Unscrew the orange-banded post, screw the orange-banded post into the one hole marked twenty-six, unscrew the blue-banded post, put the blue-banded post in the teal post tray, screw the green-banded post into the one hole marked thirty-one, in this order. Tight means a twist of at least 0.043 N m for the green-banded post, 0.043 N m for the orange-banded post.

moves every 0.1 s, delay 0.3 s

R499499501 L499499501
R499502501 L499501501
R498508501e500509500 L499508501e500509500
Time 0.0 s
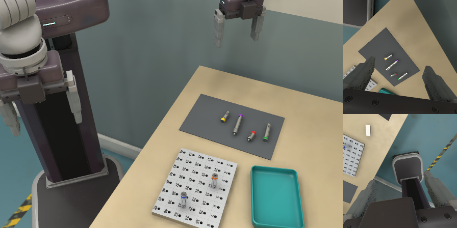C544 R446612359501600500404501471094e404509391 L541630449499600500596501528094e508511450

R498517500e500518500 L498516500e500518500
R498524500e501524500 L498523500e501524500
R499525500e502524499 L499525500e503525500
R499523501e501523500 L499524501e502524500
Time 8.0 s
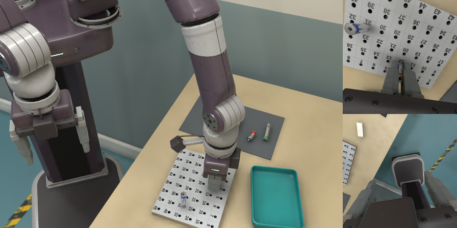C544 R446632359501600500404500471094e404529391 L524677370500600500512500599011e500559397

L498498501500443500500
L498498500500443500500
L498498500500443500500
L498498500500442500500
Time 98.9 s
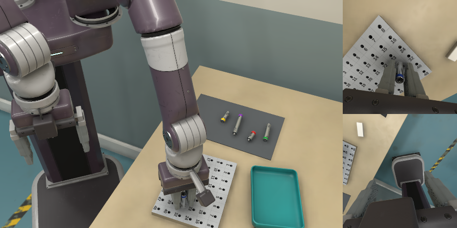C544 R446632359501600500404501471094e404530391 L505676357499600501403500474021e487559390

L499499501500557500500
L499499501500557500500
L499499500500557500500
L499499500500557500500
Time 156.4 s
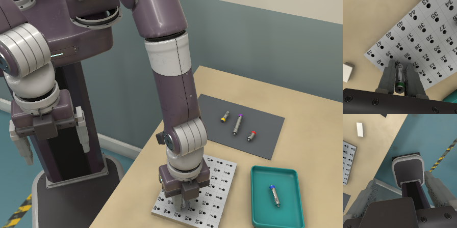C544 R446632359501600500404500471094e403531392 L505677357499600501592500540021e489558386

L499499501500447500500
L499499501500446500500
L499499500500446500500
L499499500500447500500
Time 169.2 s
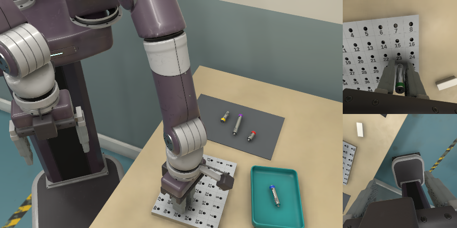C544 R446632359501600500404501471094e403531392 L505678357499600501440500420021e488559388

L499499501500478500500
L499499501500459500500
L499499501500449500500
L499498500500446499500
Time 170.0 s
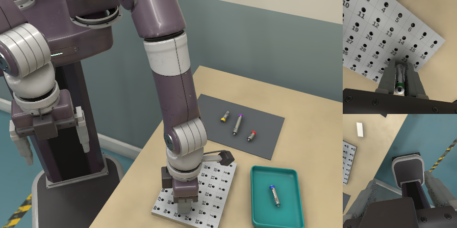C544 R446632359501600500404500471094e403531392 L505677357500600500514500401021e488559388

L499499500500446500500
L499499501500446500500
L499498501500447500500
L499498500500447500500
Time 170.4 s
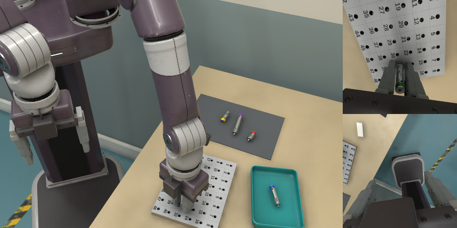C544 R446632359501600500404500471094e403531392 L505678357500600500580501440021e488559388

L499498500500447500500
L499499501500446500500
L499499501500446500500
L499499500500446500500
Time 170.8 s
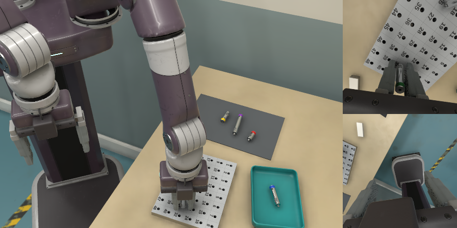C544 R446632359501600500404500471094e403531392 L505677357500600501599500513021e488559388

L499498500500447500500
L499499501500447500500
L499499501500446500500
L499499501500446500500
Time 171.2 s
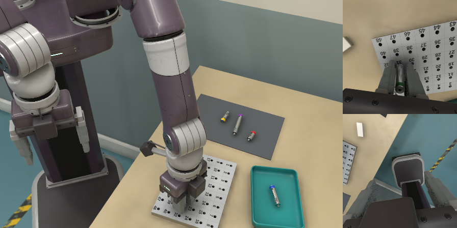C544 R446632359501600500404500471094e403531392 L505677357500600501562500579021e488559388

L499498500500447500500
L499499500500447500500
L499499501500446500500
L499499501500446500500
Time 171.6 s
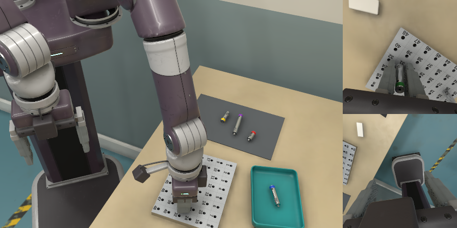C544 R446632359501600500404500471094e403531392 L505677357499600501489499599021e488560388

L499498501500447499500
L499499501500447499500
L498499501500446500500
L499499500500450500500
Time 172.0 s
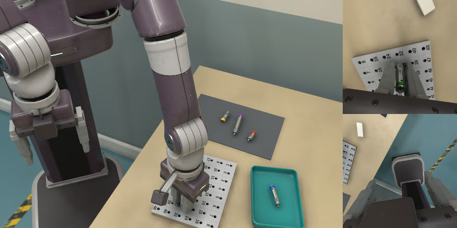C544 R446632359501600500404500471094e403531392 L505677357499600501422499563021e488560388

L499498500500468500500
hold
hold
L499499501500500499479
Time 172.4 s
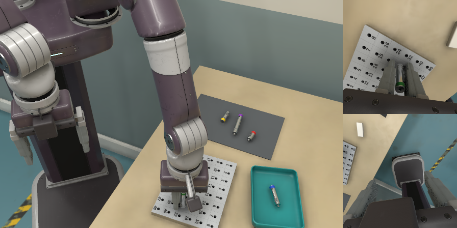C544 R446632359501600500404501471094e403531392 L505677357499600501400499496021e488559388

hold
hold
hold
L499499500500504500500
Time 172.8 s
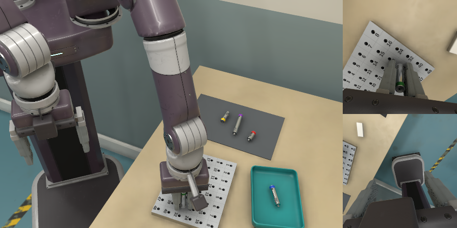C544 R446632359501600500404501471094e403531392 L505677357500600501400500491012e488559388

L499499500500522500500
L499499500500541500500
L499499500500551500500
L499499501500553500500
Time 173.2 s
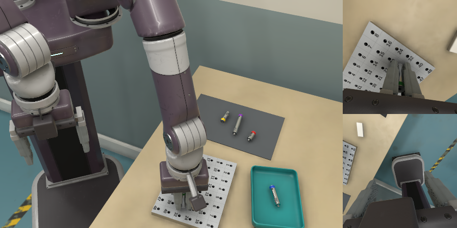C544 R446632359501600500404500471094e403531392 L505677357500600501400500496012e488559388

L499499501500554501500
L499499501500554501500
L499499501500554500500
L499499501500553500500
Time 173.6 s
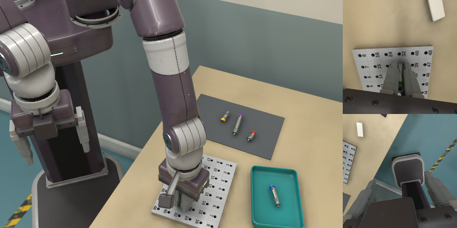C544 R446632359501600500404500471094e403531392 L505677357500600501423499564012e488559388

L499499500500553500500
L499499501500554500500
L499499501500554500500
L499499501500554500500
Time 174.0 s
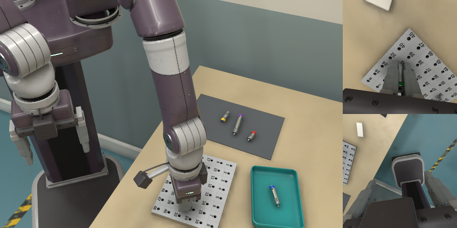C544 R446632359501600500404500471094e403531392 L505677357500600501490499599012e488559388

L499499501500553500500
L499499501500553500500
L499500501500554500500
L499500501500554500500
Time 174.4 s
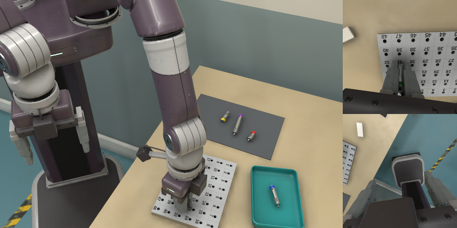C544 R446632359501600500404501471094e403531392 L505677357500600500563500578012e488559388

L499500501500553500500
L499500501500553500500
L499500501500554500500
L499500501500554500500
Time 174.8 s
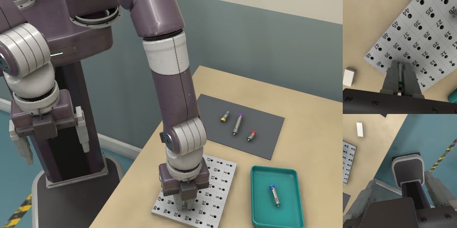C544 R446632359501600500404501471094e403531392 L505677357500600500599500511012e488560388

L499500501500553500500
L499500501500553500500
L499500501500554500500
L499500501500554500500
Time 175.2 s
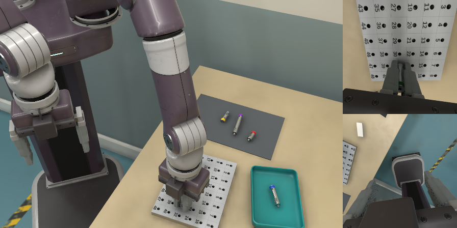C544 R446632359501600500404501471094e403531392 L505677357499600500579501438012e488560388

L499500501500553500500
L499500501500553500500
L499500501500554500500
L499500501500550500500
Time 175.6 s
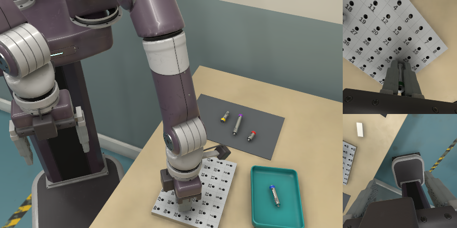C544 R446632359501600500404501471094e403531392 L505677357499600501513501401012e488560388

L499500501500532500500
hold
L499500501500502500500
hold
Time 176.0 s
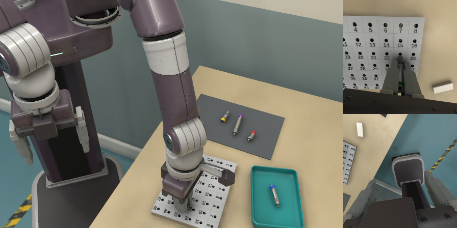C544 R446632359501600500404501471094e403531392 L505677357499600501444500417012e488560389

hold
L499500501500500500510
L499500500500500500509
L499499500500496500500
L499498500500478500500
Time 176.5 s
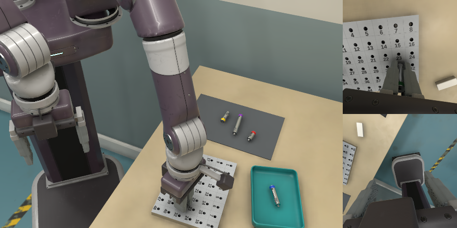C544 R446632359501600500404501471094e403531392 L505677357499600501440500420012e488560389

L499498501500458500500
L499499501500448500500
L499499501500446500500
L499499500500446499500
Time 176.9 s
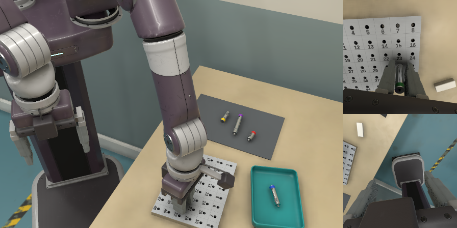C544 R446632359501600500404500471094e403531392 L505678357499600501450500413021e488560388

L499498500500447499500
L499498501500447500500
L499499501500446500500
L499499501500446500500
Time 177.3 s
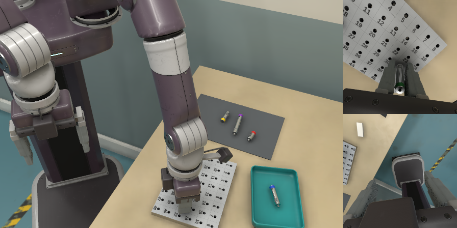C544 R446632359501600500404500471094e403531392 L505678357499600500524501403021e488560389

L499499500500447500500
L499499500500447500500
L499499501500446500500
L499499501500446500500
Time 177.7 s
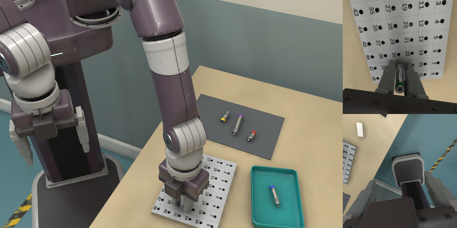C544 R446632359501600500404500471094e403531392 L505678357500600500585500448021e488560389

L499498501500447500500
L499498500500447500500
L499499500500446500500
L499499501500446500500
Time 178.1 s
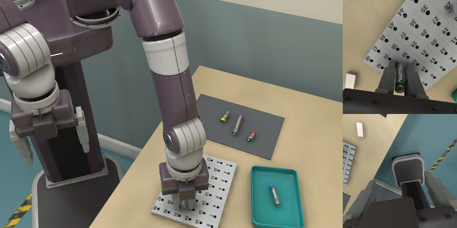C544 R446632359501600500404501471094e403531392 L505678357500600501597500522021e488560389

L499499501500446500500
L499498501500447500500
L498499501500447500500
L498499501500447500500
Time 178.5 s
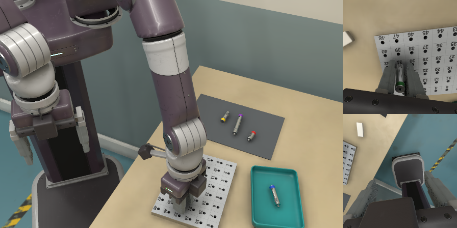C544 R446632359501600500404501471094e403531392 L505677357500600501554499584021e488560389

L499499500500446500500
L499499500500446500500
L499499501500447500500
L499498501500447499500
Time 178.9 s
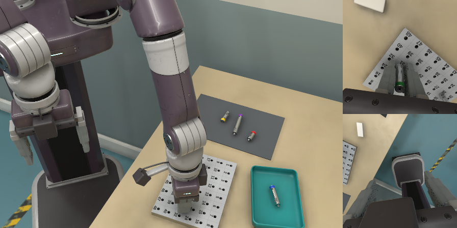C544 R446632359501600500404500471094e403531392 L505677357499600501480499598021e488560389

L499498501500446499500
L499499501500446500500
L499499501500450500500
L499499500500468500500
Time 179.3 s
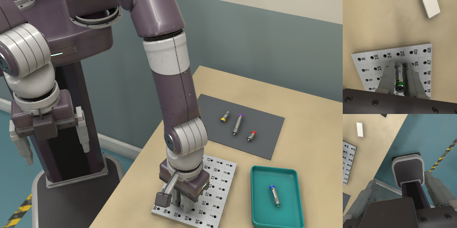C544 R446632359501600500404500471094e403531392 L505677357499600501417499556021e488560389

hold
hold
L499499501500500499479
hold
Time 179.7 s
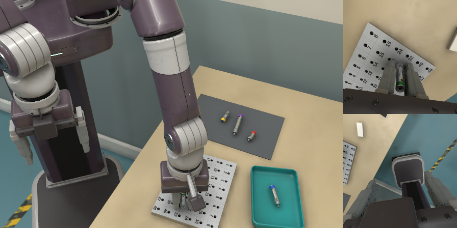C544 R446632359501600500404500471094e403531392 L505677357499600501400499493021e488560389

L499499501500500500500
hold
L499499501500504500500
L499499501500522500500
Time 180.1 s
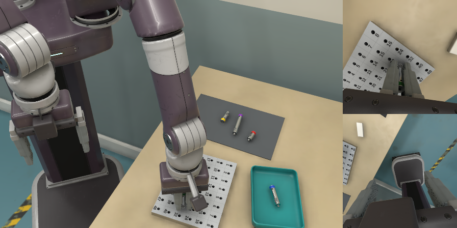C544 R446632359501600500404501471094e403531392 L505677357500600501400500491012e487560389

L499499501500541500500
L499499501500551500500
L499499501500553500500
L499499501500554500500
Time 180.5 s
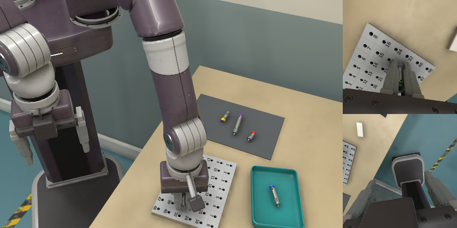C544 R446632359501600500404501471094e403531392 L505677357500600501400499504012e488560389

L499499501500554500500
L499499501500554500500
L499499501500553500500
L499499501500553500500
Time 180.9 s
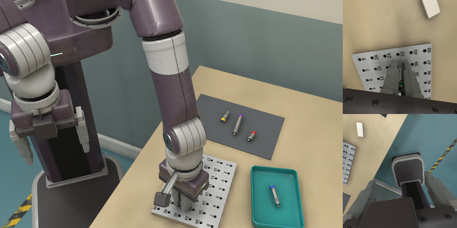C544 R446632359501600500404501471094e403531392 L505677357500600501430499571012e487560389

L499499501500553500500
L499499501500554500500
L499499501500554500500
L499499500500554500500
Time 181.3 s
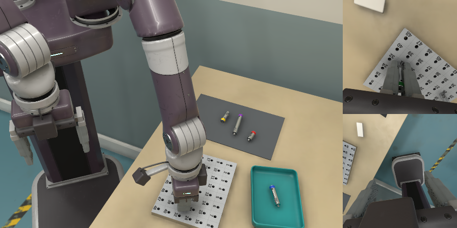C544 R446632359501600500404501471094e403531392 L505677357500600501500499600012e487560389

L499499500500553500500
L499499500500553500500
L499499500500553500500
L499499500500554500500
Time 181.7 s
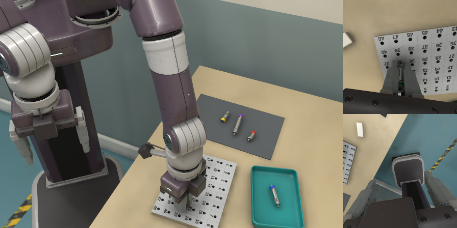C544 R446632359501600500404501471094e403531392 L505677357500600500570500571012e487560389

L499499500500554500500
L499499500500554500500
L499499500500553500500
L499499500500553500500
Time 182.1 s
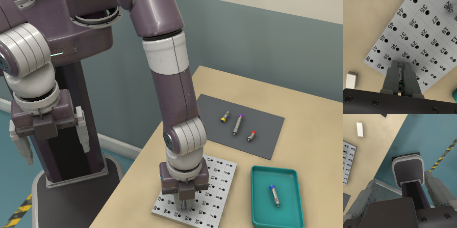C544 R446632359501600500404500471094e403531392 L505677357500600500600500502012e487560389

L499499500500554500500
L499499500500554500500
L498499500500553500500
L498499501500553500500
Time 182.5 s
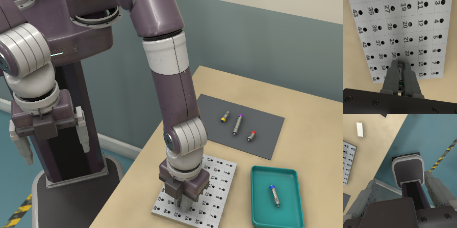C544 R446632359501600500404500471094e403531392 L505677357499600501573501431012e488560389

L498499501500554500500
L498499501500554500500
L498499501500550500500
L498499501500532500500
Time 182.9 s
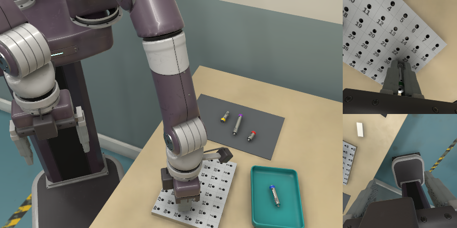C544 R446632359501600500404500471094e403531392 L505677357499600501504501400012e487560389

hold
L498499501500502500500
hold
hold
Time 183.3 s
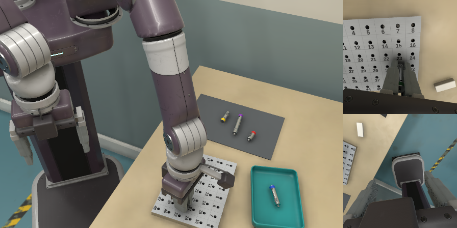C544 R446632359501600500404500471094e403531392 L505678357500600501442500419012e487560389

L499499501500499500510
L499499501500499500509
hold
hold
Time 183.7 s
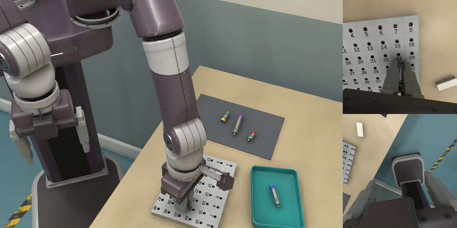C544 R446632359501600500404500471094e403531392 L505678357500600501440500420013e487560389

L499499501500496500500
L499499501500479500500
L499499500500459500500
L499499500500448500500
L498499501500447500500
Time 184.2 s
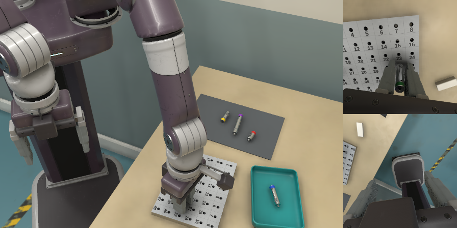C544 R446632359501600500404500471094e403531392 L505678357499600501442500419021e487560389

L498499501500447500500
L499498501500446500500
L499498500501446500500
L499499501501447500500
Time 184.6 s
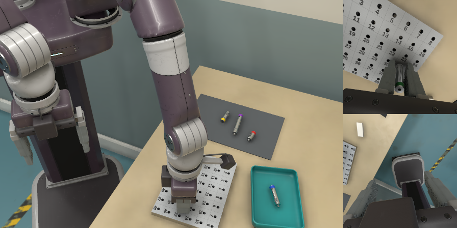C544 R446632359501600500404501471094e403531392 L505678357499600501504501400021e488560389

L499499501500447500500
L499499501500446499500
L499499500500446500500
L499499500500447500500
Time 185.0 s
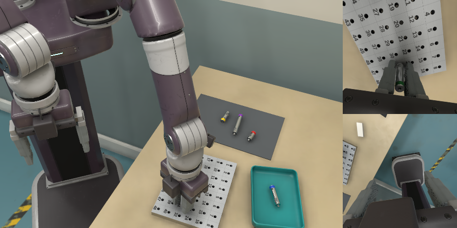C544 R446632359501600500404500471094e403531392 L505677357499600501573501432021e487560389

L499498501500447500500
L499498501500447500500
L499499501500446500500
L499499501500446500500
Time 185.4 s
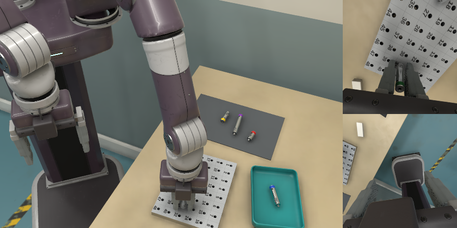C544 R446632359501600500404501471094e403531392 L505678357499600500600501503021e487560389

L499499500500446500500
L499498500500447500500
L499499501500447500500
Re500502499 L499499501500446500500e502499497
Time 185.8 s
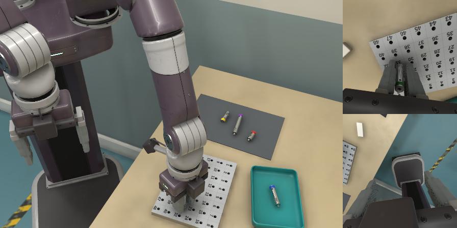C544 R446632359501600500404501471094e403531392 L505677357499600501569500572021e487560389

L499499501500446500500
L499498500500447500500
L499499500500447500500
L499498500500447500500
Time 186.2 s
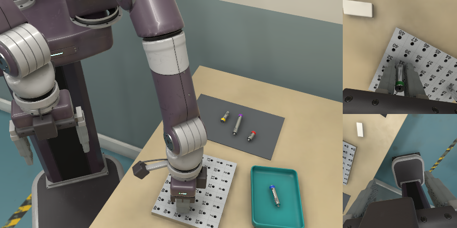C544 R446632359501600500404500471094e403531392 L505677357499600501499499600021e488560389

L499499501500446500500
L499499501500446499500
L499499501500447499500
L498498500500450500500
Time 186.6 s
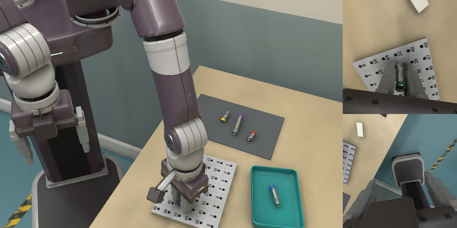C544 R446632359501600500404501471094e403531392 L505677357499600501429499571021e488560389

L499498500500468500500
L499499500500488500500
L499499501
L499499501500500500479
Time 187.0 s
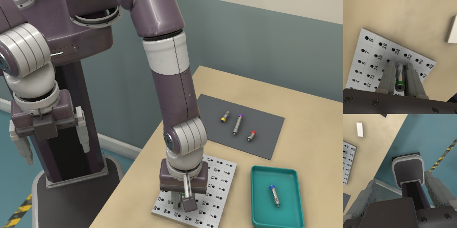C544 R446632359501600500404501471094e403531392 L505677357499600501400499502021e488560389

hold
hold
hold
L499499500500504500500
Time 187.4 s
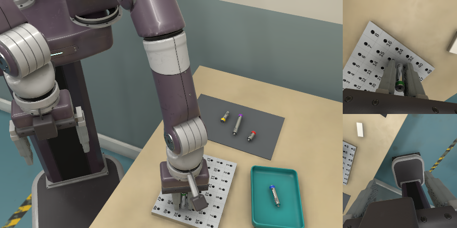C544 R446632359501600500404501471094e403531392 L505677357499600501400499491012e488560389

L499499500500522500500
L499499500500541500500
L499499500500551500500
L499499500500553500500
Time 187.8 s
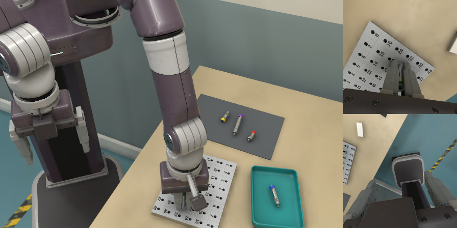C544 R446632359501600500404501471094e403531392 L505677357499600501400499493012e488560389

L499499500500554500500
L499499501500554500500
L499499501500553500500
L499499501500553501500
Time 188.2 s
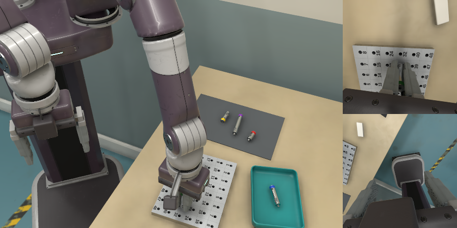C544 R446632359501600500404500471094e403531392 L505677357500600501417499556012e488560389

L499499501500554501500
L499499501500554500500
L498499501500553500500
L498499501500553500500
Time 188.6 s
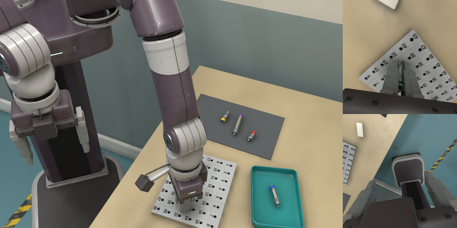C544 R446632359501600500404501471094e403531392 L505677357500600501480499598012e488560389

L498499501500554500500
L499499501500554500500
L499499501500553500500
L499499501500553500500
